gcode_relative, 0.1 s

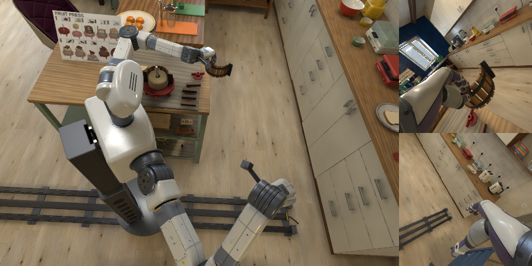R 376 -459 1286, 0 0 -100, 100 0 0, 96, tips 15 -12 123, 21 106 124, 4 106 125, -13 107 122, -28 104 102. L 620 301 1123, 34 9 -94, -89 -29 -35, 3, tips 15 -38 124, 24 -56 125, 6 -56 125, -10 -42 56, -22 -41 51. Base. Camera 20 -504 2023, 31 42 -86, 87 -48 8

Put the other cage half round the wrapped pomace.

T2 G91 G1 X0.0 Y0.0 Z0.0 A0.0 B0.0 C0.0 S0.0
